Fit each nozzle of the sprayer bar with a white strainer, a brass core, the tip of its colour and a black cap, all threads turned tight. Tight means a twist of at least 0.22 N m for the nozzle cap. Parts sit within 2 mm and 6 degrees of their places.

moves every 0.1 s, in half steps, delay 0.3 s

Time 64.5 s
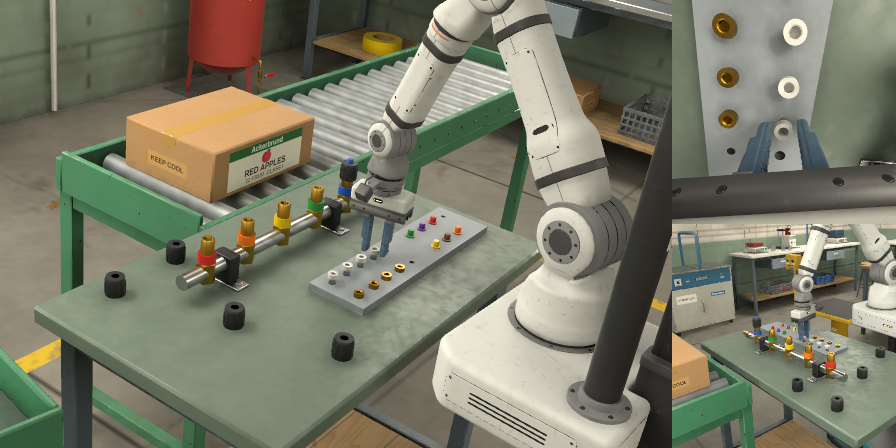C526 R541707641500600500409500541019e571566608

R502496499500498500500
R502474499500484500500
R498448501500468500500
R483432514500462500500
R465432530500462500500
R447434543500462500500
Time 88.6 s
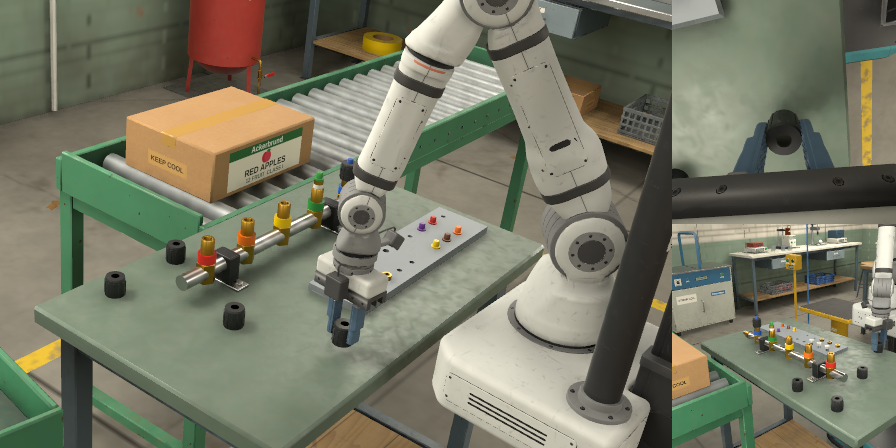C526 R526703568500600500578500437032e564558567

R486454605502472499500
R484458607500474500500
R483460608500474500500
R483462608503472500500
R484464609503472500500
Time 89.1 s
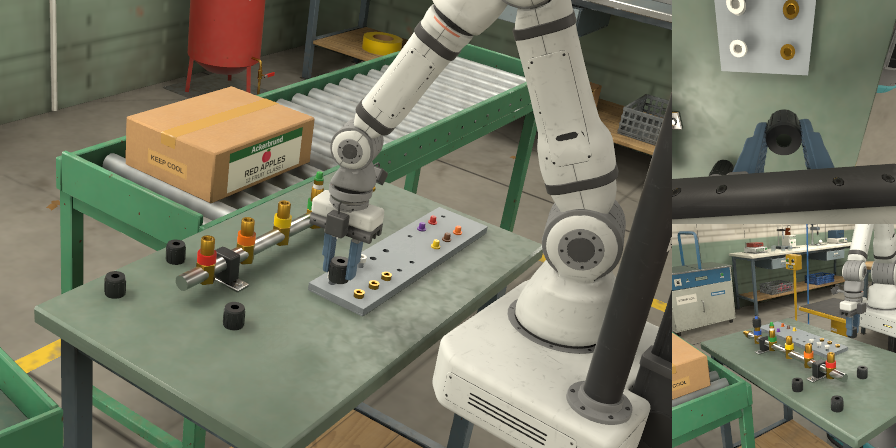C526 R522689595500600499591500459032e573555578

R484466609502474499500
R483468611500474500500
R481470609500474500500
R484472609501474502500
R483476611503474500500
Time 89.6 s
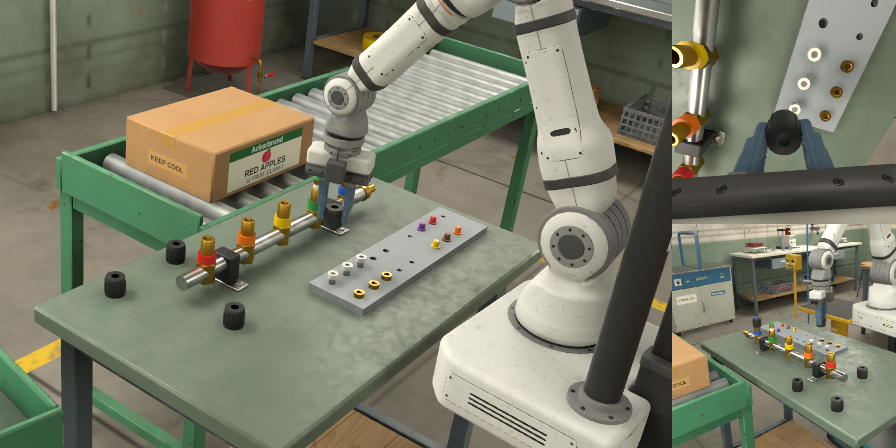C526 R518680624500600500598500482032e573557588

R483480611503474500500
R483488608500474500500
R487500588500474500500
R492514560500472500500
R496516532501478502500
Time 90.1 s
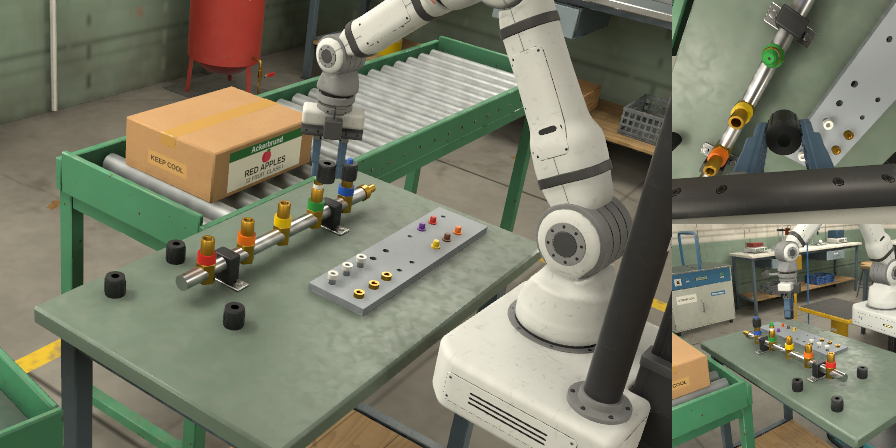C526 R513673654500600500600500507032e569564602

R498508513
hold
hold
hold
R500500497
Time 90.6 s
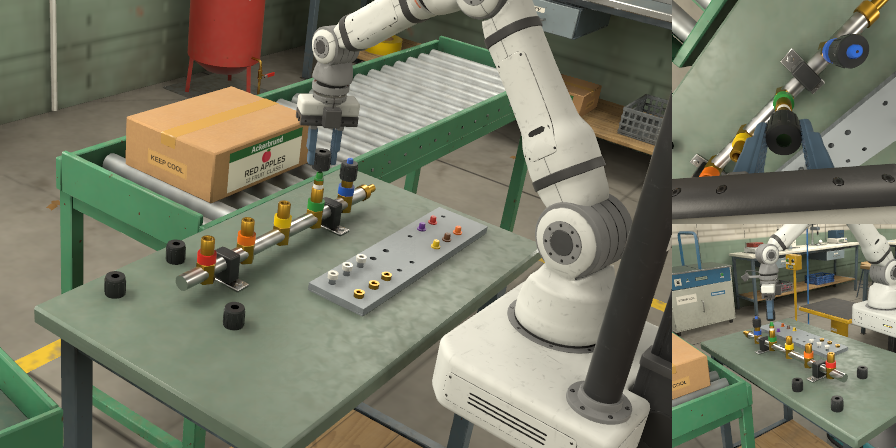C526 R511675666500600500597500524032e567569608

R499504496
R497506497
R500510500
R500510500
R500510500
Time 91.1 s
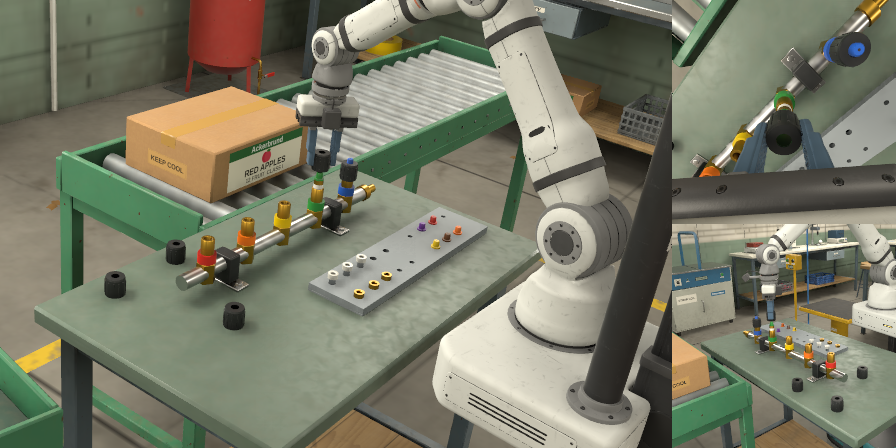C526 R511676665500600500597500524032e566569608

R500510500
R500512500
R500512500
R502510499
R502510499
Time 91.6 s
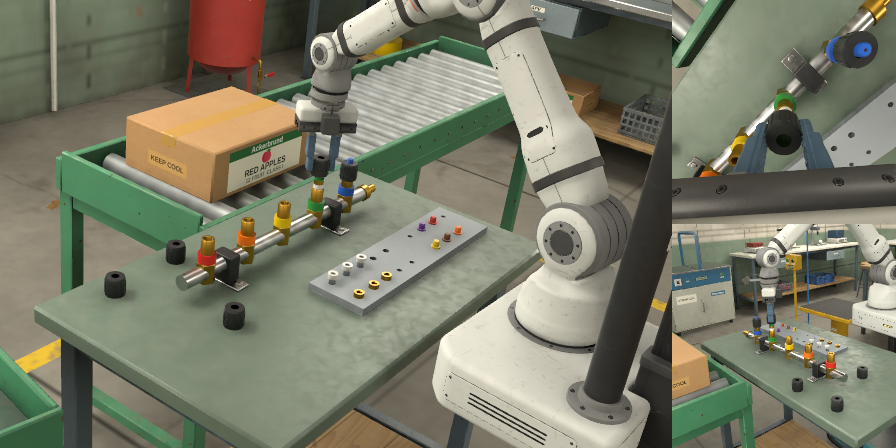C526 R511679665500600500597500524032e566570609

R500510500
R500512500
R500512500
R500510500
R500510500
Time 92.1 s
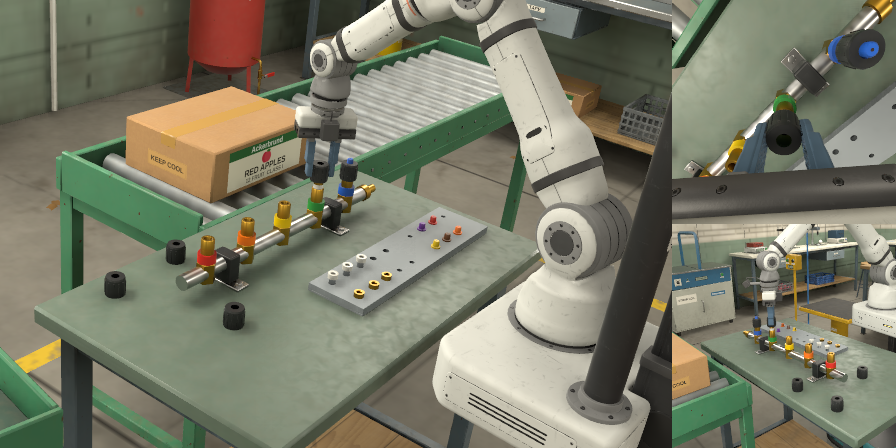C526 R511682665500600500597500524032e565571610

R500510500
R500510500
R500510500
R502512499
R502512499
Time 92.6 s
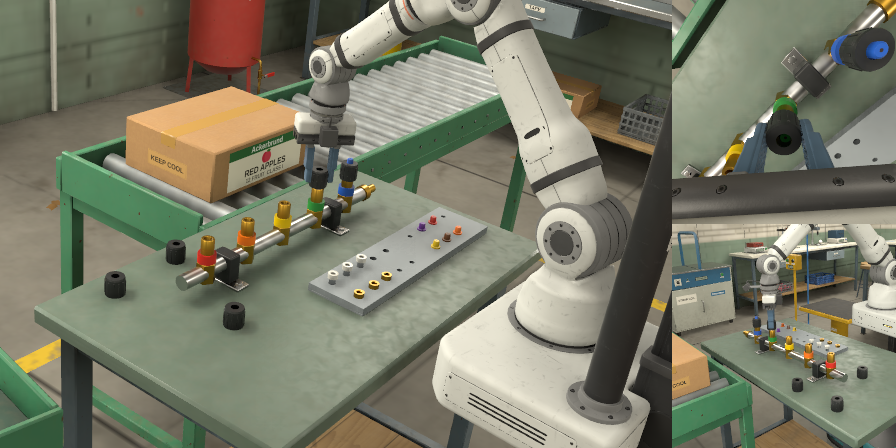C526 R511685665500600500597500524032e564572611

R500512500
R497508500
R500500500
hold
hold
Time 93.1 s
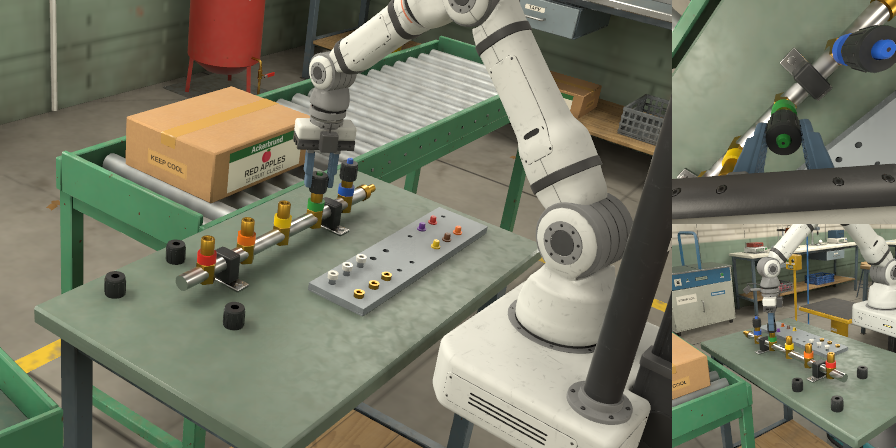C526 R511687665500600500597500524032e563573612

hold
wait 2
R498500501500532500500
R500502500500566500500
R500502500500590500500
R500502500500604500500
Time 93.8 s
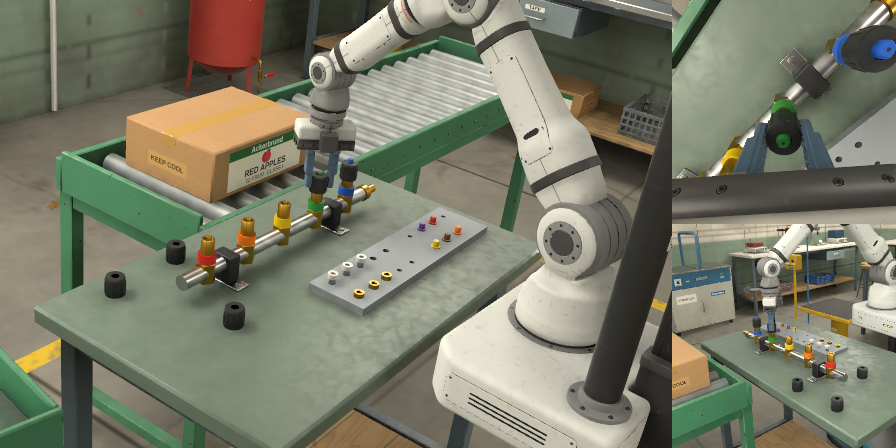C526 R511687665500600500598500521032e563573612

R500502500500610500500
R500502500500610500500
R500502500500610500500
R502502499500612500500
R502502499500612500500
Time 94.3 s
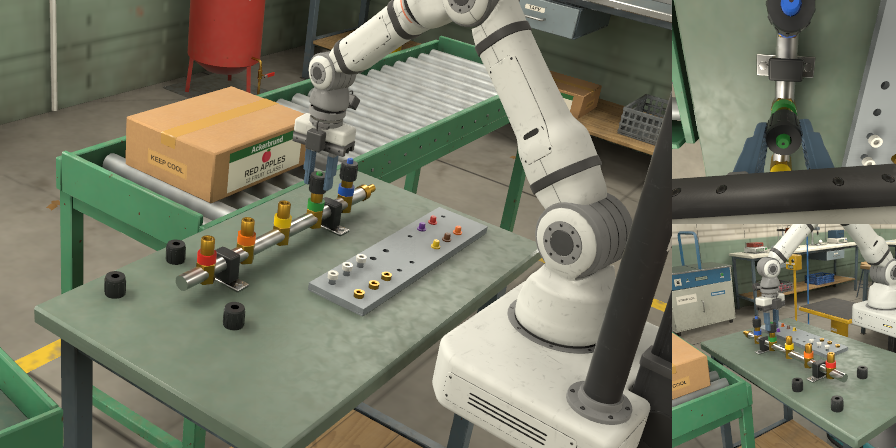C526 R511687665500600500578500437032e563573612

R502502499500612500500
R502502499500612500500
R502502499500610500500
R502502499500610500500
R502502499500612500500
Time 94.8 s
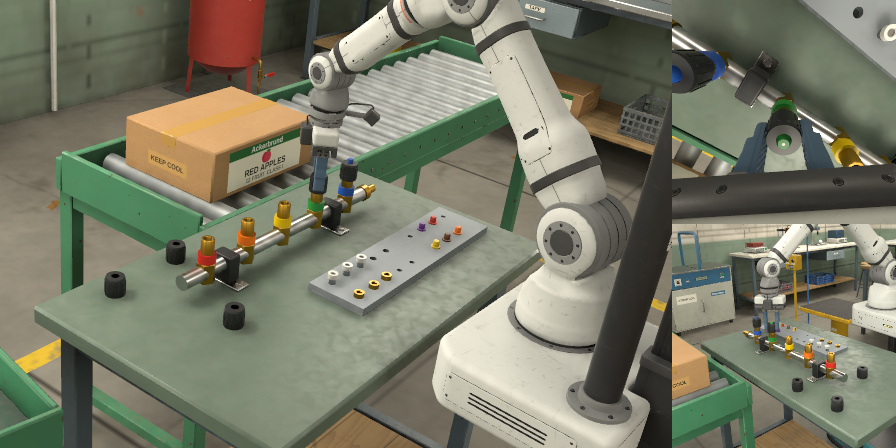C526 R511688665500600500486500401032e563573612

R500502497500612500500
R500502497500612500500
R500502497500612500500
R500502497500610500500
R500502497500610500500
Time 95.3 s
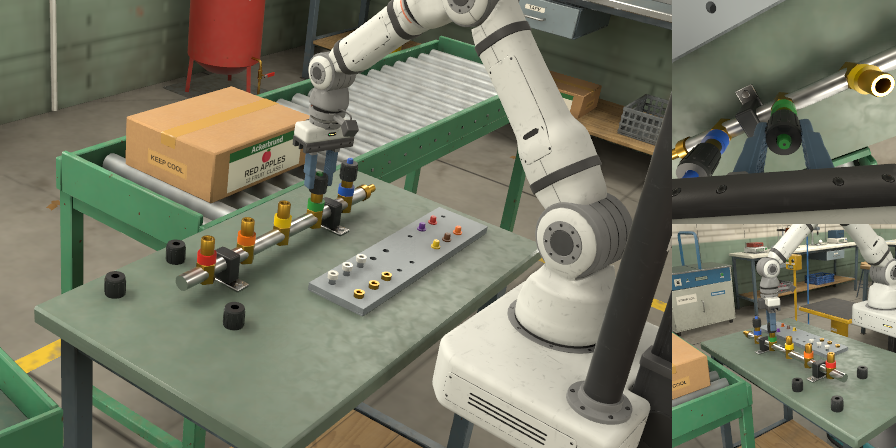C526 R511688666500600500408500460032e563573612

R500502497500612500500
R499502496500612500500
R499502496500610500500
R497502497500610500500
R497502497500612500500
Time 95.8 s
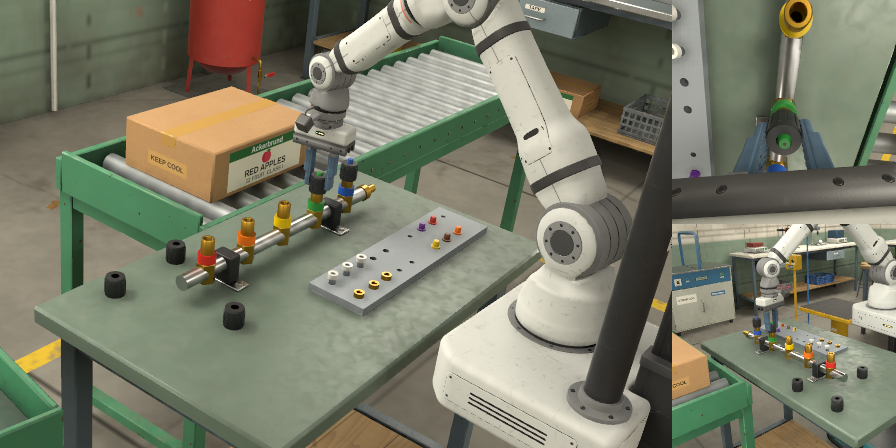C526 R511688665500600500419500558032e563573612

R497502497500612500500
R499502498500608500500
R499502498500592500500
R499502498500572500511
R499502498500542500500
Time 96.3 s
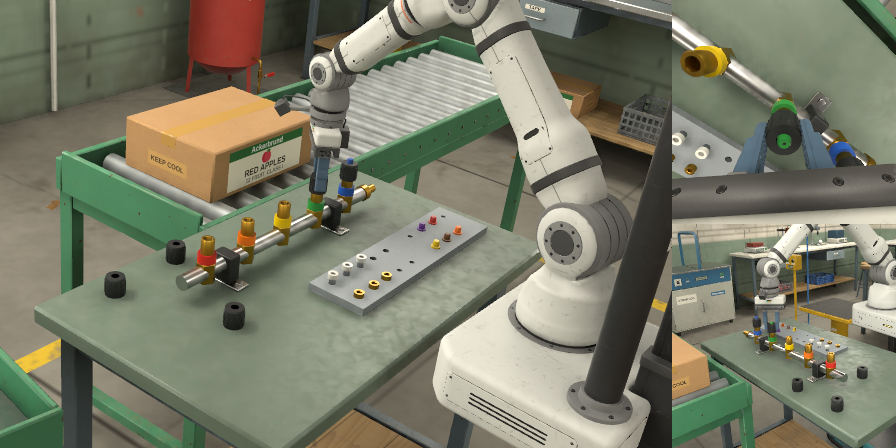C526 R512688665500600500507500600032e563573612

hold
R500500500500502500500
R500498500500494500500
R500498500500470500500
R500500500500440500500
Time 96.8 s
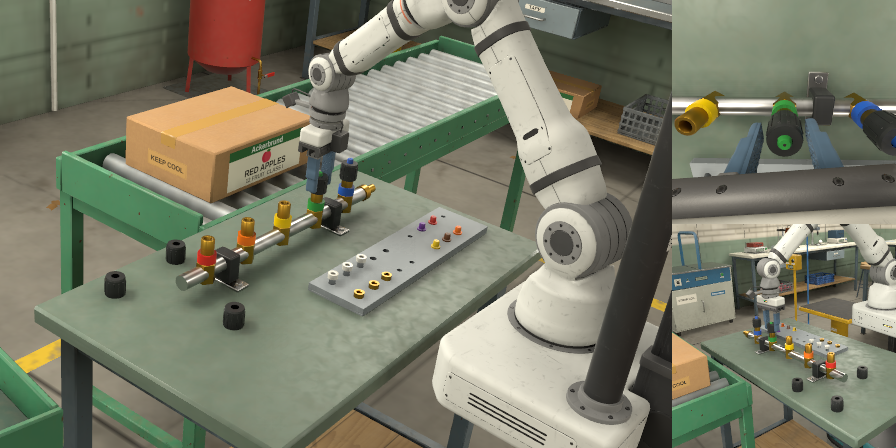C526 R511688665500600500549500587043e563573612

R500500500500414500500
R500500500500400500500
R500498500500394500500
R500498500500394500500
R500500500500394500500
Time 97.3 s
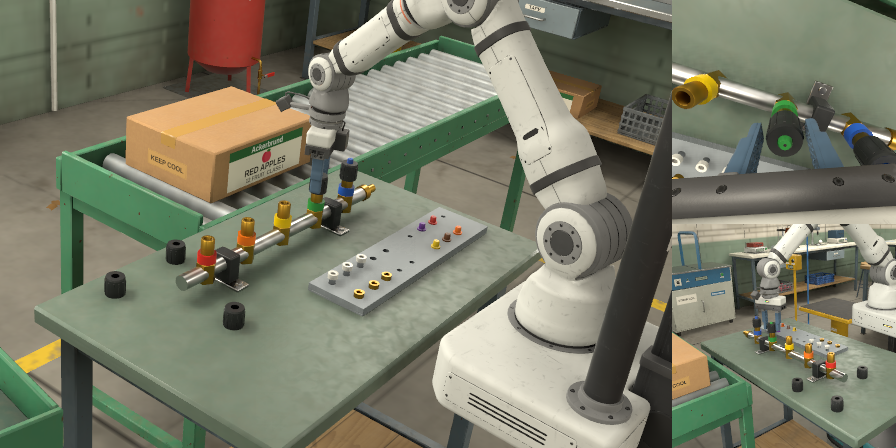C526 R511688665500600500502500600043e563573612

R500500500500392500500
R500500500500392500500
R500500500500394500500
R500500500500394500500
R502500499499392498500
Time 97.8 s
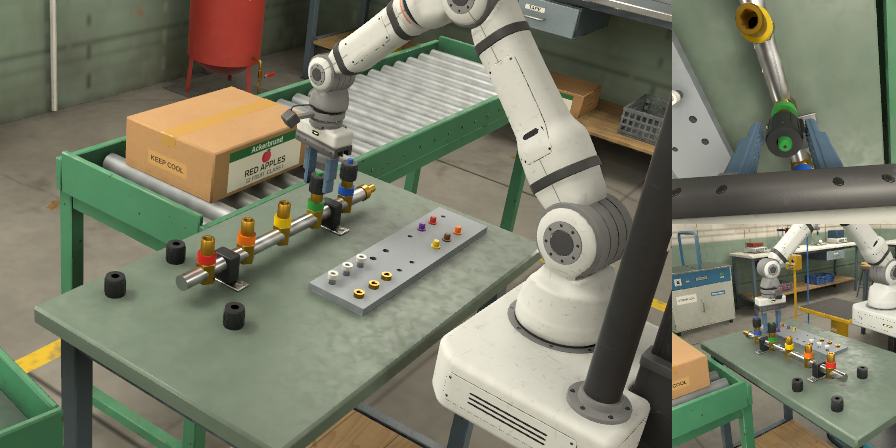C526 R511688665500600501417500556043e563573612

R502498499499392498500
R500498500500394500500
R500500500498394501500
R500500500500394500500
R500500500500392500500
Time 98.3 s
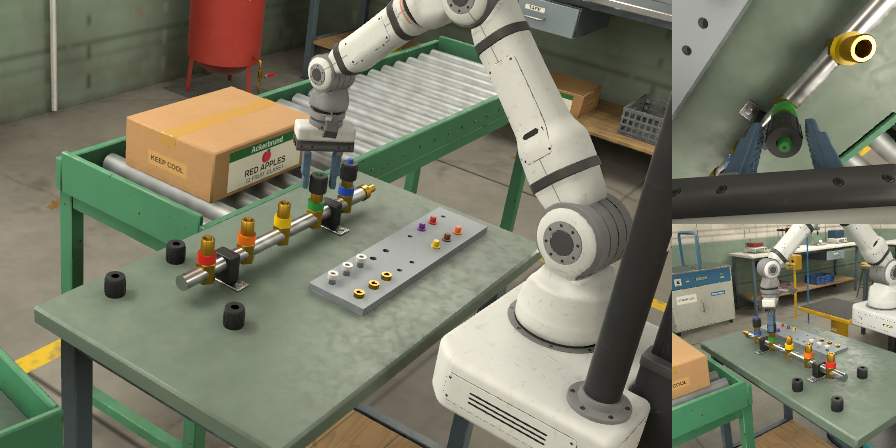C526 R511688665500600500408500462043e563573612

R500498500500392500500
R500500500500394500500
R500500500500394500500
R500500500500392500500
R500498500500392500500
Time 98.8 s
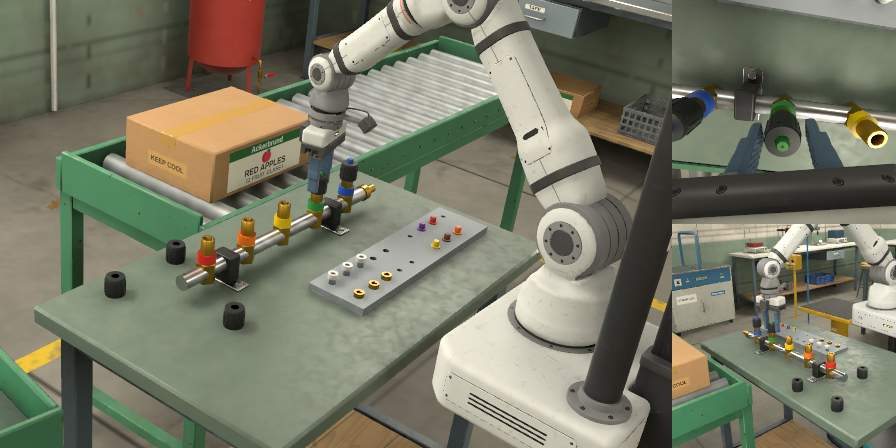C526 R511688665500600500481500402043e563573612

R500500500500394500500
R500500500500396500500
R502500499500410500500
R502498499500432500500
R500498500500462500500
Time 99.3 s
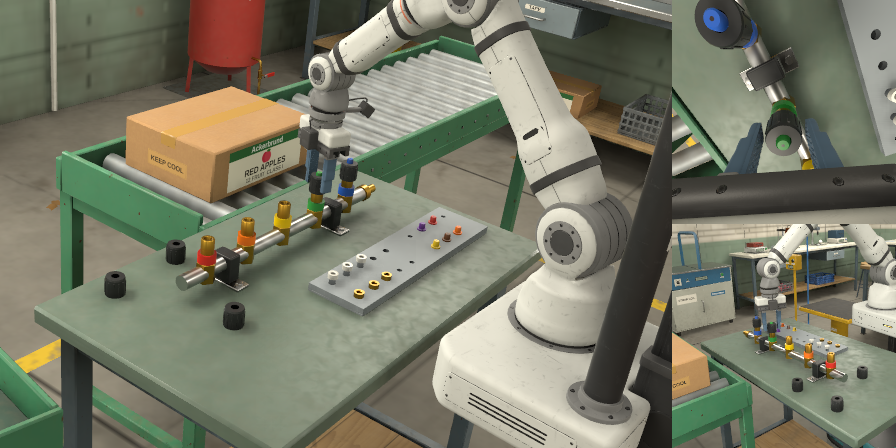C526 R511688665500600500572500430043e563573612

R500500500500486500500
hold
R500500500500500500477
hold
hold
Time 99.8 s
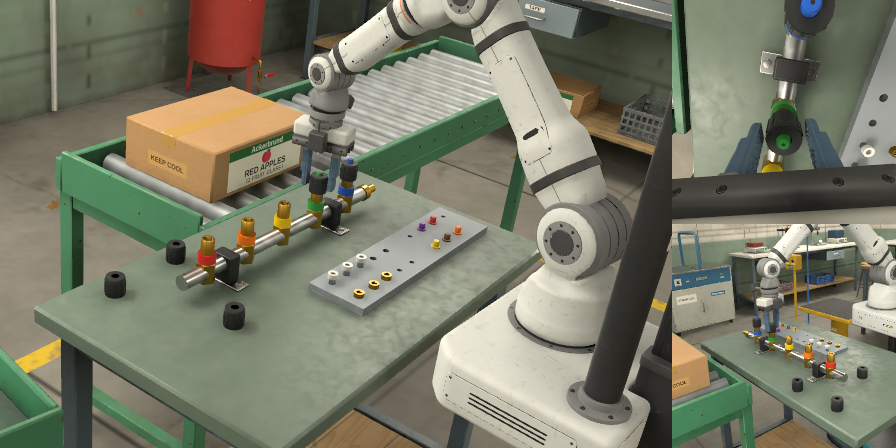C526 R511688665500600500594500466043e563573612

hold
hold
hold
hold
hold
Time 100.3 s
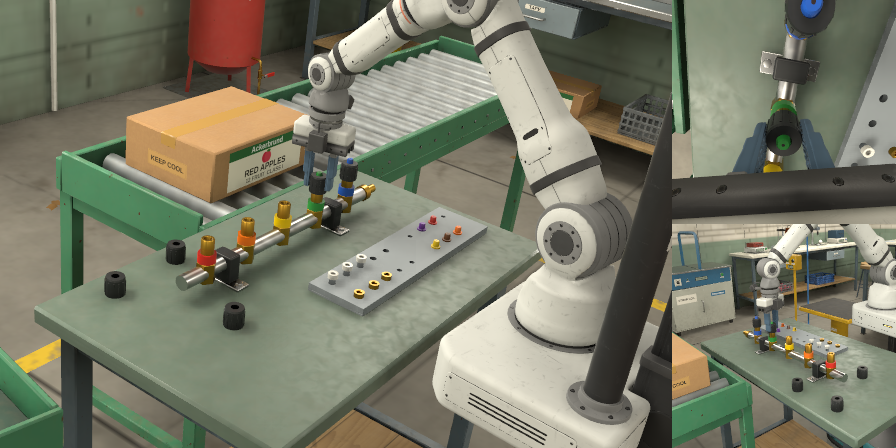C526 R511688665500600500594500466033e563573612

R500500500500532500500
R500500500500564500500
R500500500500588500500
R500500500500600500500
R502500499500606500500
R502500499500606500500
R502500499500606500500
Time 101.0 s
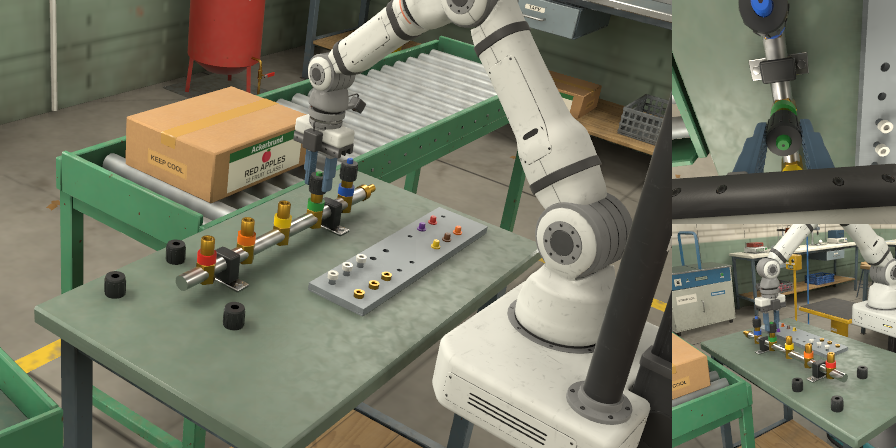C526 R511688665500600500566500425033e563573612

R502500499500608500500
R502500499502608499500
R502500499502606499500
R502500499500606500500
R502500499500608500500
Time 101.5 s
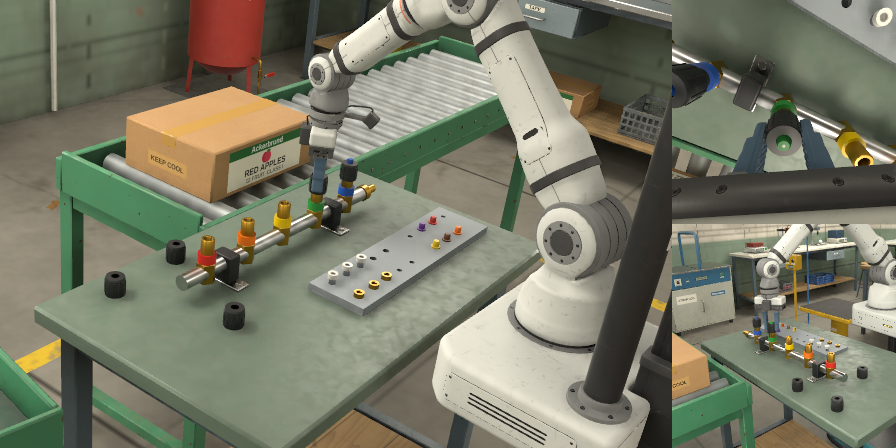C526 R511688665500600500474500403033e563573612

R500500497502608499500
R500500497500606500500
R500500497500606500500
R500500497499608498500
R500500497499608498500
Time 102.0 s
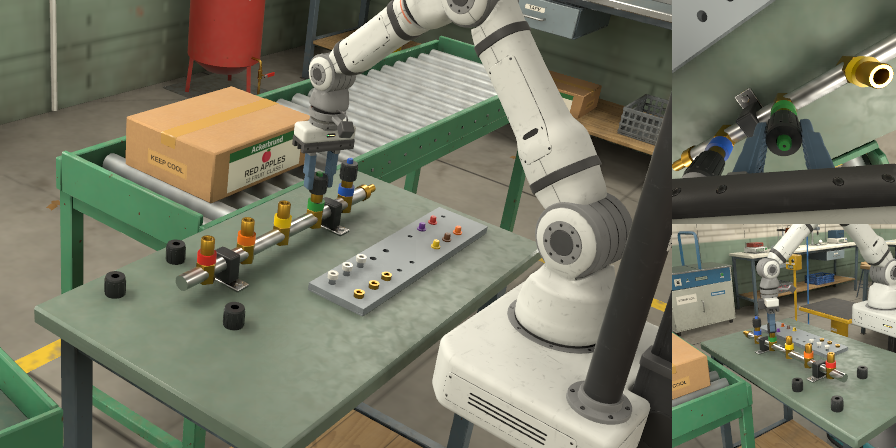C526 R511688665500600500405500468033e563573612

R500500497500606500500
R500500497499606498500
R500500497499608498500
R500500497499608498500
R499500498499608498500
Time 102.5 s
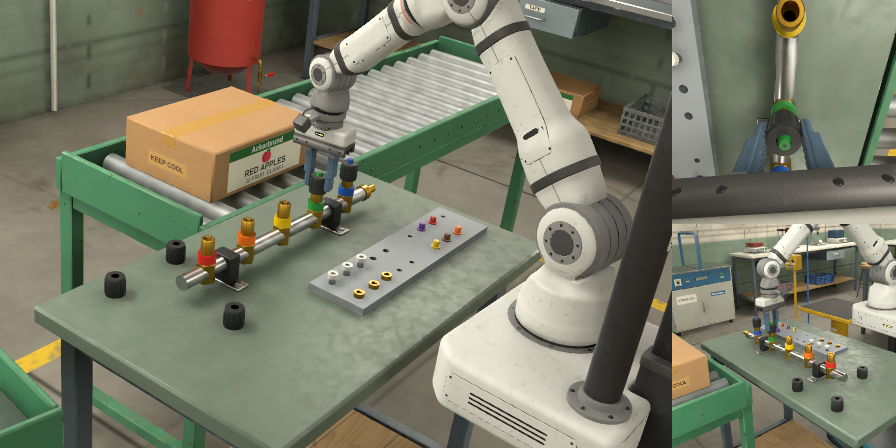C526 R511688665500600500421500562033e563573612

R499500498499606498500
R499500498500604500500
R499500498500590500500
R499500498500570500510
R499500498500540500500
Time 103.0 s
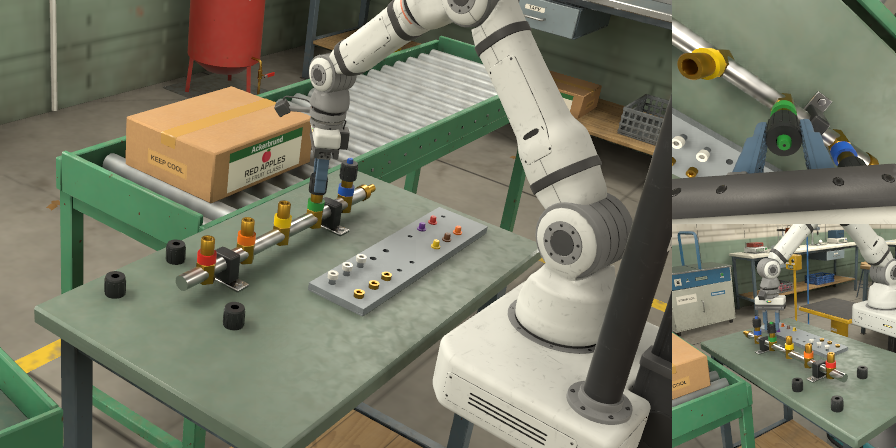C526 R511688665500600501508499600033e563573612

hold
hold
R500498500500494500500
R500498500500468500500
R500500500500438500500
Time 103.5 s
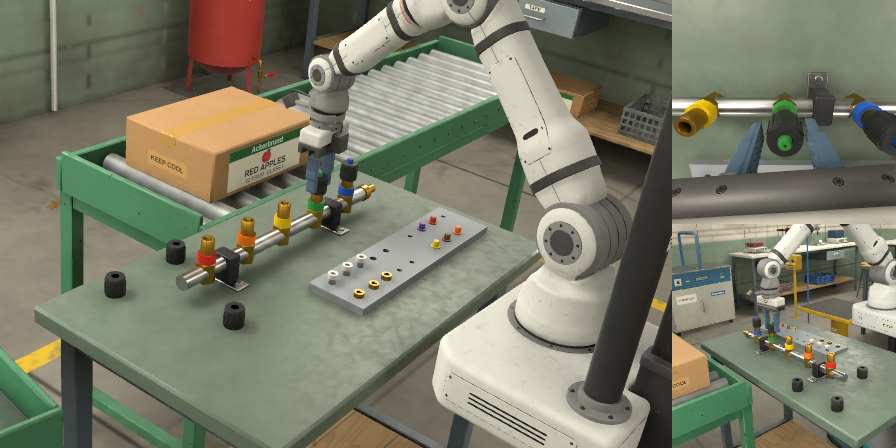C526 R511688665500600501549500587043e563573612

R500500500500414500500
R500500500499402498500
R500500500499396498500
R500500500498394501500
R500498500498392501500
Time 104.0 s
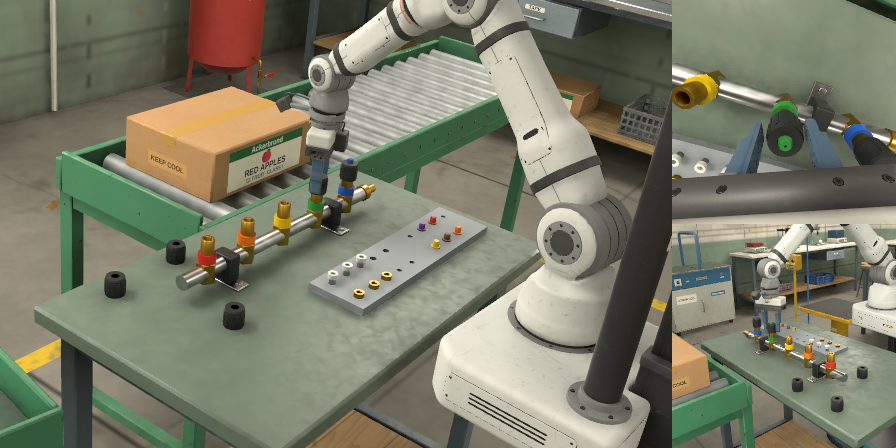C526 R511688665500600501501499600043e563573612

R503498500500392500500
R500500500500392500500
R500500500500394500500
R500500500500394500500
R500500500500394500500
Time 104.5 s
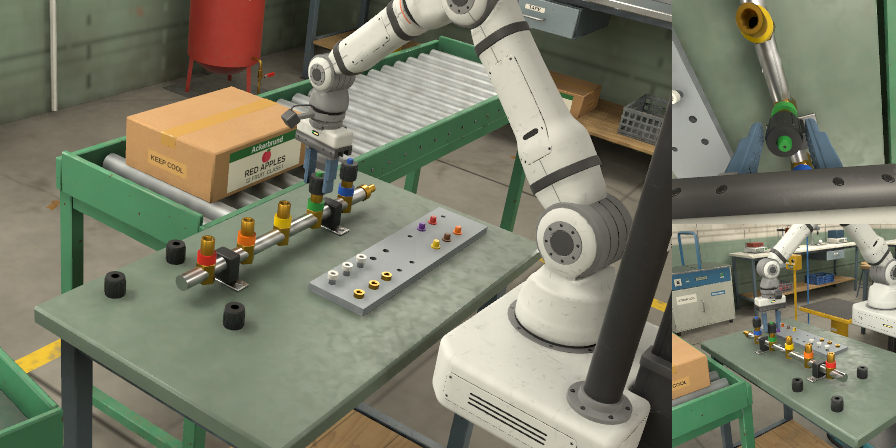C526 R511688665500600500417500556043e563573612

R500500500500392500500
R500498500500392500500
R502498499500394500500
R502500499500394500500
R500500500500394500500
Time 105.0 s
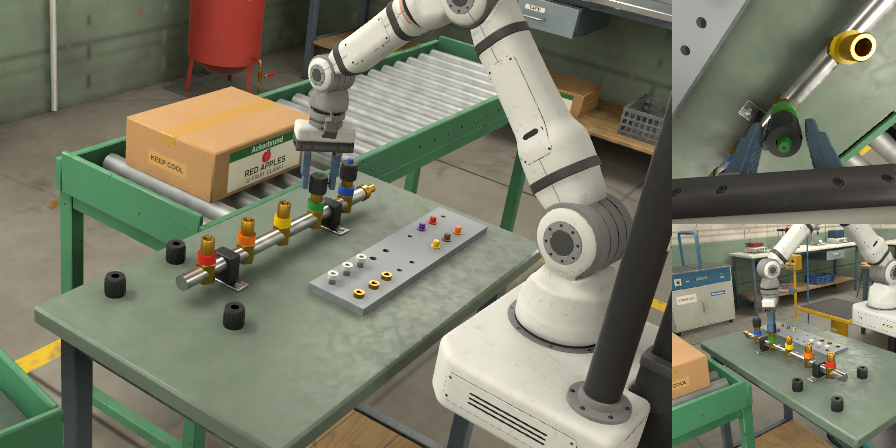C526 R511688665500600500408500462043e563573612

R500500500500392500500
R500500500500392500500
R500500500500394500500
R500498500500394500500
R500498500500394500500
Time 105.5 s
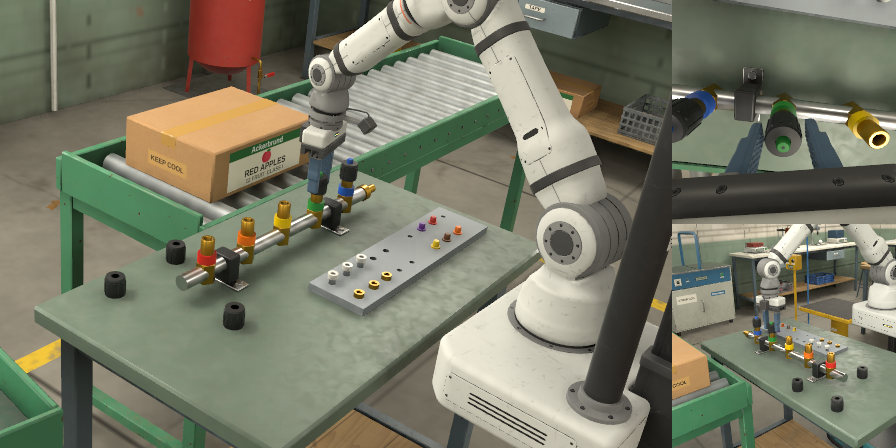C526 R511688665500600500481500402043e563573612

R500500500500392500500
R500500500500396500500
R500500500500410500500
R500498500500430500500
R502500499500462500500
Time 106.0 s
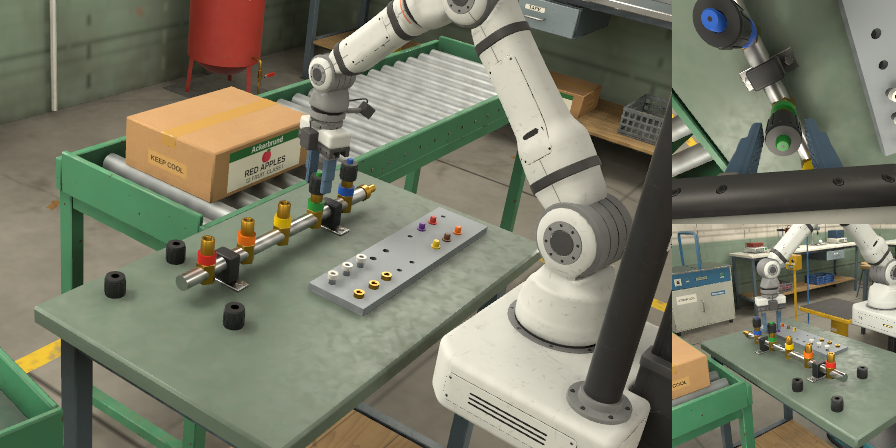C526 R511688665500600500572500430043e563573612

R500500500500488500500
R500500500500498500500
R500500500500500500477
hold
hold
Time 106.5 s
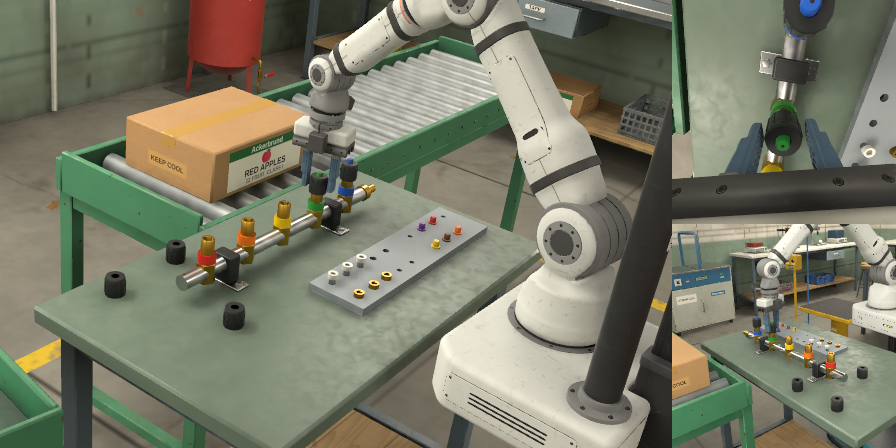C526 R511688665500600500594500466043e563573612

hold
hold
hold
hold
hold
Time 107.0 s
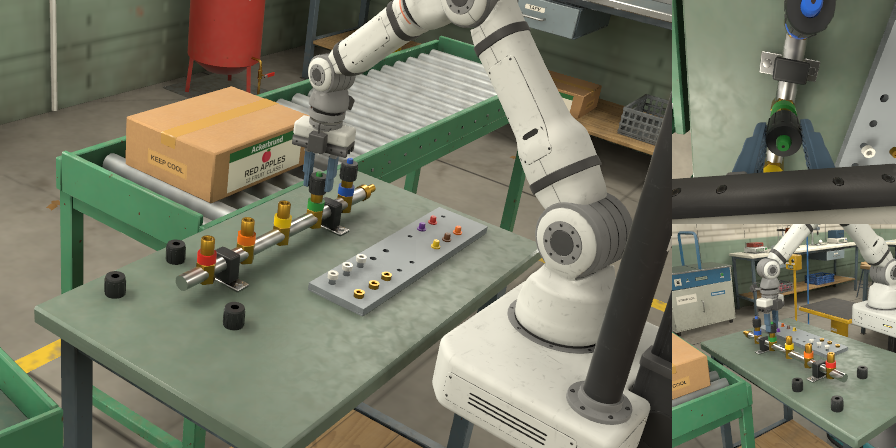C526 R511688665500600500594500466033e563573612

R500498500500530500500
R500498500500564500500
R500498500500588500500
R500498500500600500500
R502498499500606500500
R502498499502606499500
R502498499502606499500
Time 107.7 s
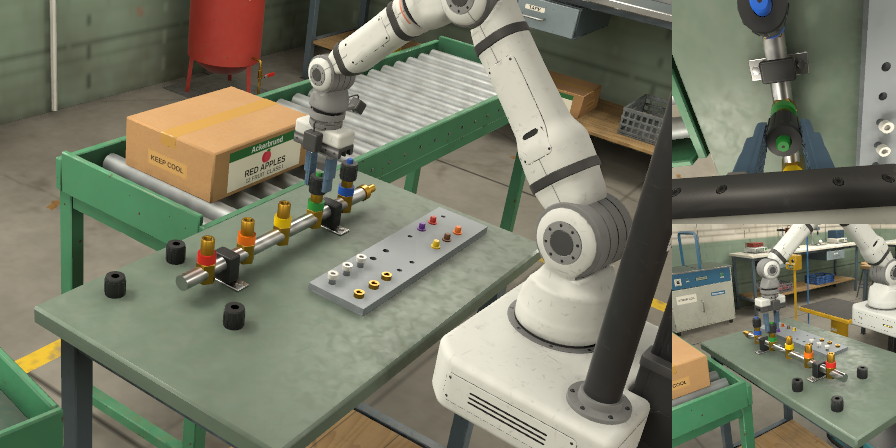C526 R511688665500600500566500425033e563573612

R502498499500608500500
R502498499500608500500
R502498499500606500500
R502498499500606500500
R502498499500608500500
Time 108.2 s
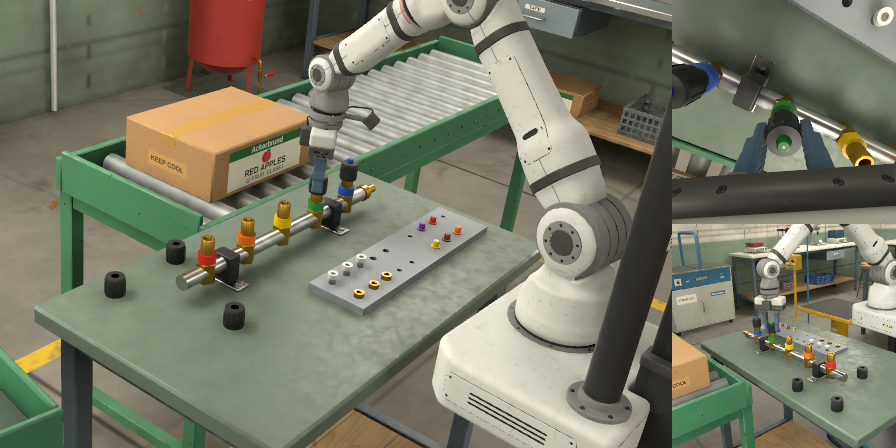C526 R511689665500600500474500403033e563573612

R500498497499608498500
R500498497499606498500
R500498497499606498500
R500498497499608498500
R500498497499608498500
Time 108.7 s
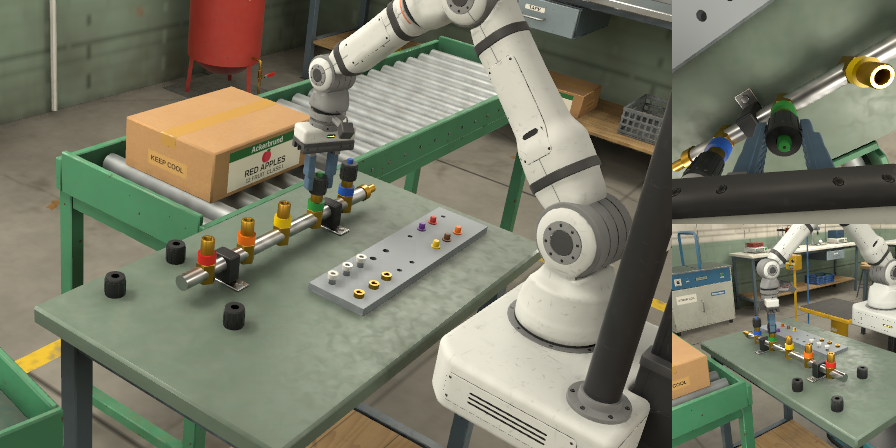C526 R511689665500600500405500468033e563573612

R500498497499608498500
R500498497500608500500
R500498497500606500500
R500498497500606500500
R499498498500608500500
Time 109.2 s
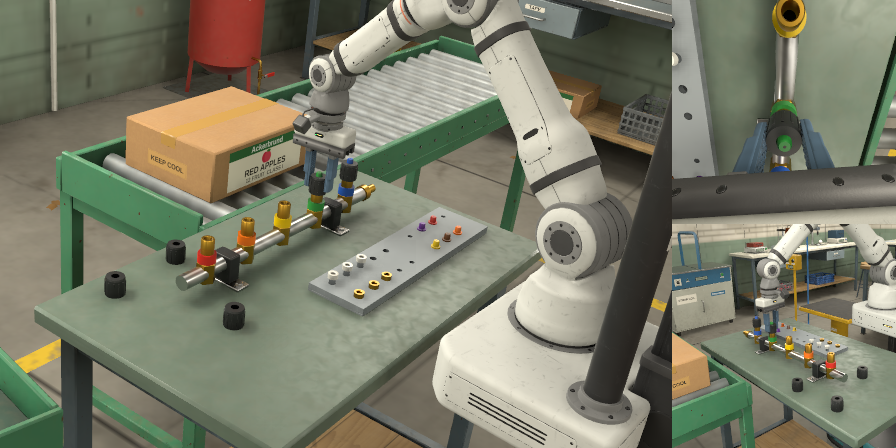C526 R511689665500600500422500562033e563573612

R499498498500608500500
R499498498500604500500
R499498498500590500500
R499498498500570500510
R499498498500540500500
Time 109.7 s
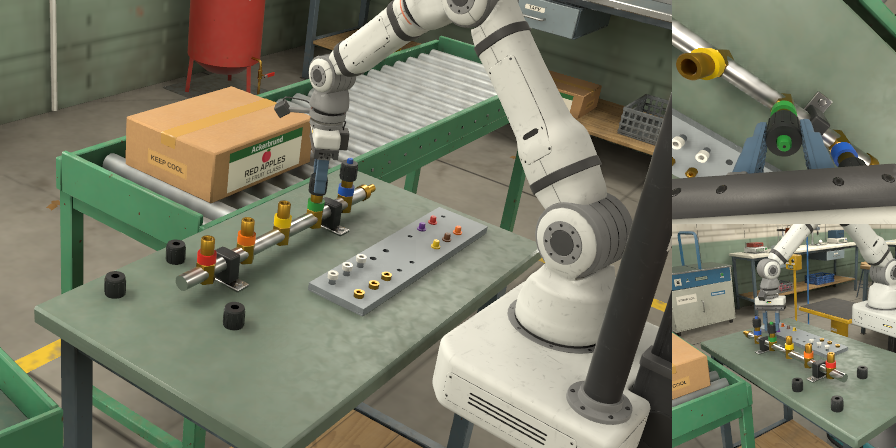C526 R511689665500600500509500600033e563573612

hold
R500500500
R500500500500494500500
R500500500500468500500
R500500500500438500500
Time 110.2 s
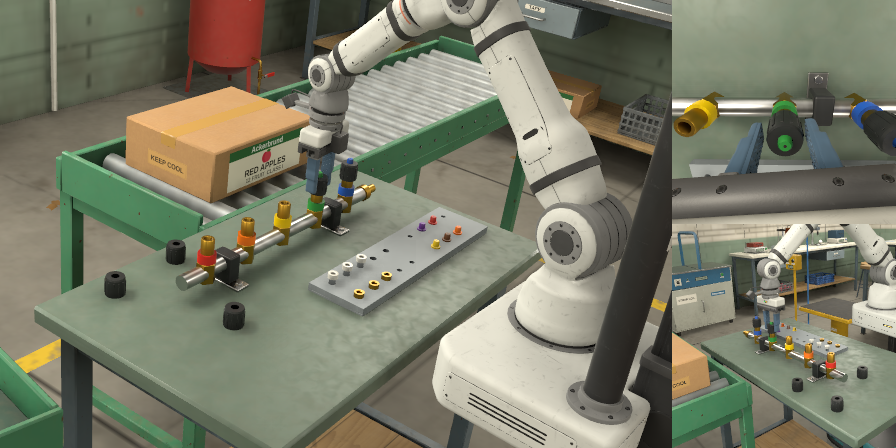C526 R511689665500600500549500587043e563573612

R500500500500414500500
R500500500500402500500
R502500499500396500500
R502500499500394500500
R500498500499392498500
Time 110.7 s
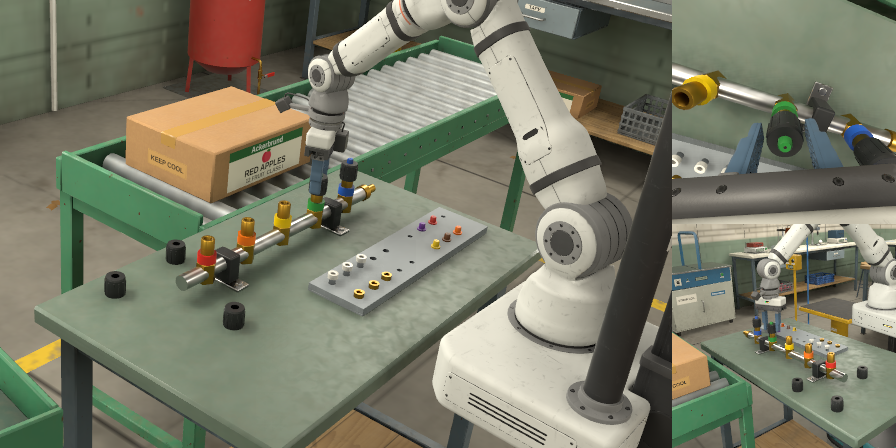C526 R511689665500600501501499600043e563573612

R500498500499392498500
R500500500498392501500
R500500500498394501500
R501500502500394500500
R500500500500394500500
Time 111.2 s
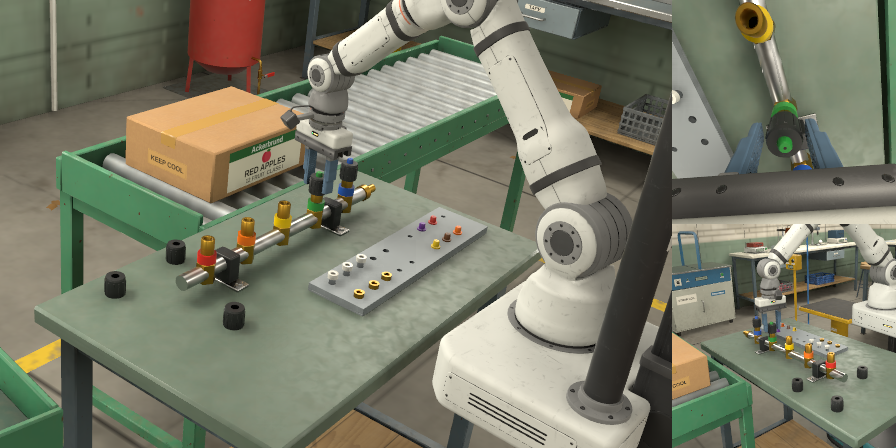C526 R511689665500600500417500556043e563573612

R500500500500392500500
R500498500500392500500
R500500500500394500500
R500500500500394500500
R502500499500394500500
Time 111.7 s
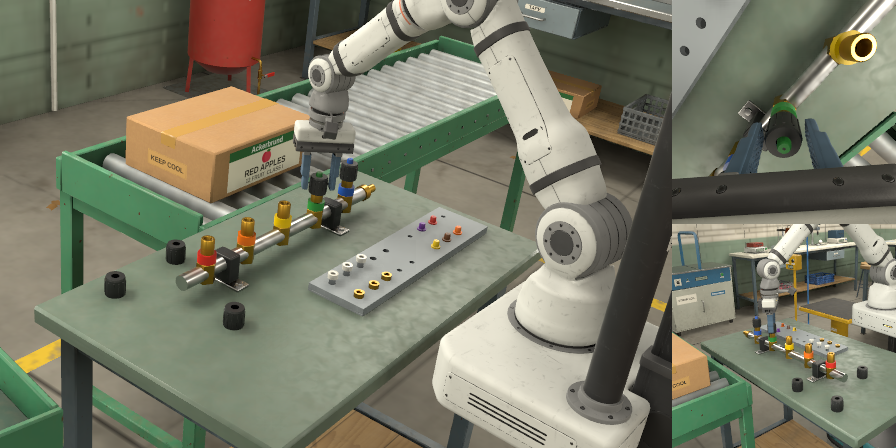C526 R511689665500600500408500462043e563574612

R502498499500392500500
R500498500500392500500
R500500500500394500500
R500500500500394500500
R500500500500392500500
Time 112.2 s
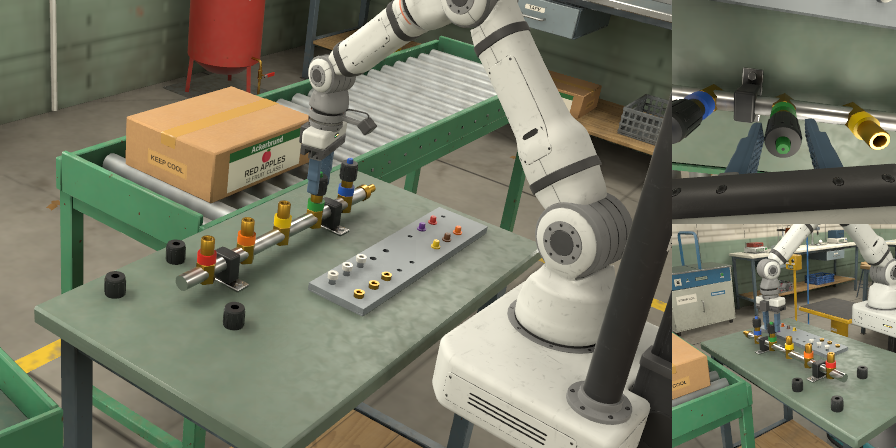C526 R511689665500600500481500402043e563573612

R500498500500392500500
R500500500500396500500
R500500500500412500500
R500500500500432500500
R500498500500460500500
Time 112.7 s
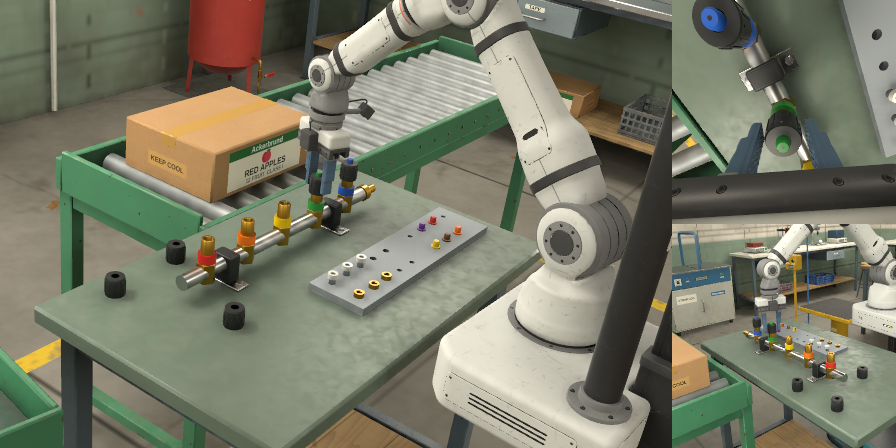C526 R511689665500600500572500430043e563574612

hold
hold
R502500499500502500477
hold
R500500500500500500500
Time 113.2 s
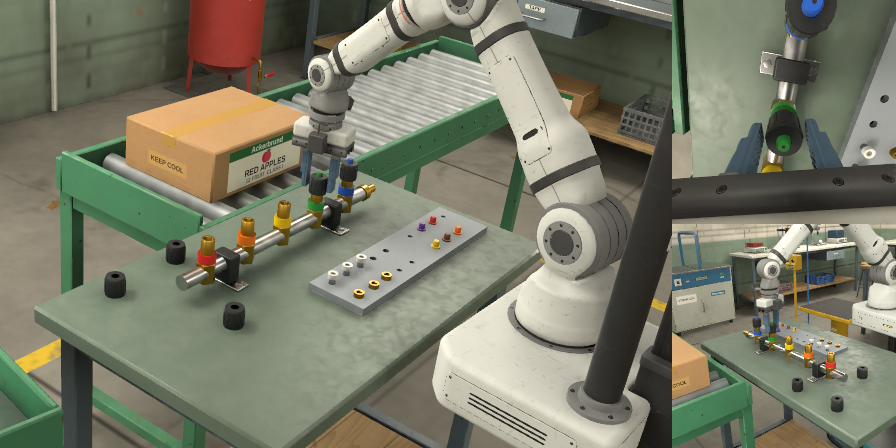C526 R511689665500600500594500466043e563574612

hold
hold
hold
hold
hold
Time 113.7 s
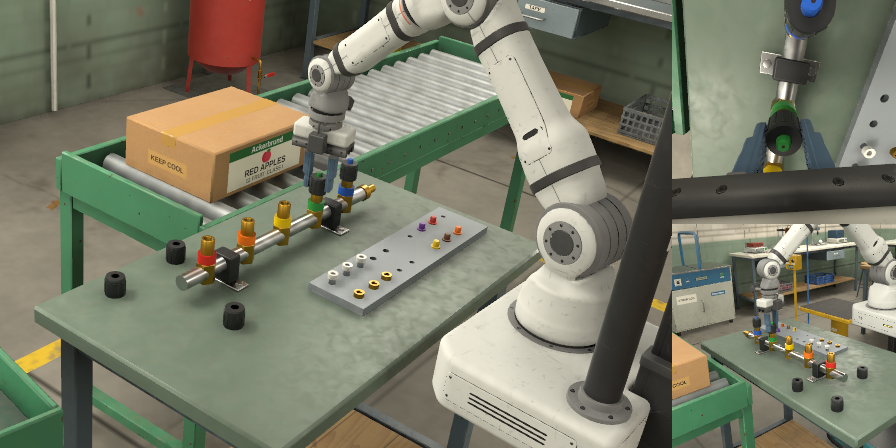C526 R511689665500600500594500466033e563574612

R500500500500528500500
R500500500500560500500
R500500500500582500500
R500500500500592500500
R500500500500598500500
R502500499500600500500
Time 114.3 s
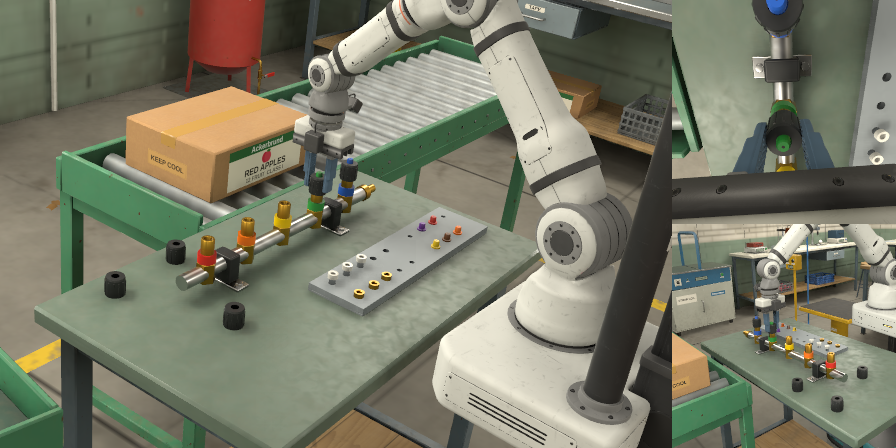C526 R511689665500600500575500434033e563574612

R502500499500600500500
R502500499500598500500
R502500499500598500500
R502500499500600500500
R502500499500600500500
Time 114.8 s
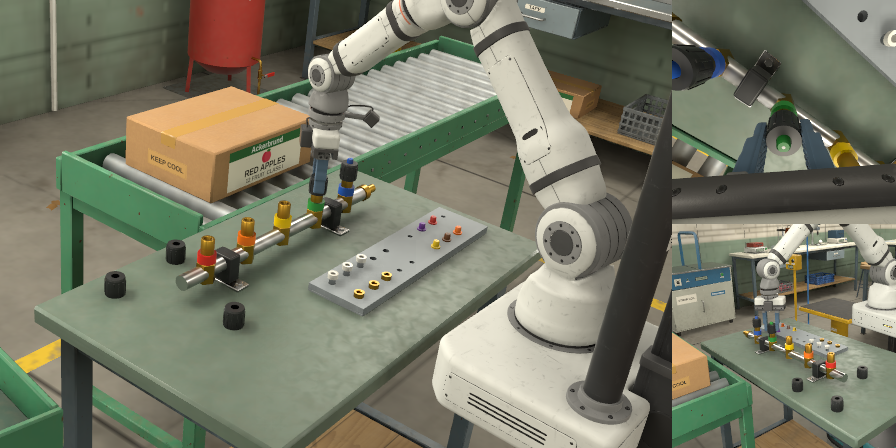C526 R511689665500600500494500400033e563574612

R502500499500600500500
R502500499500600500500
R500500497500598500500
R500500497500598500500
R500500497500598500500
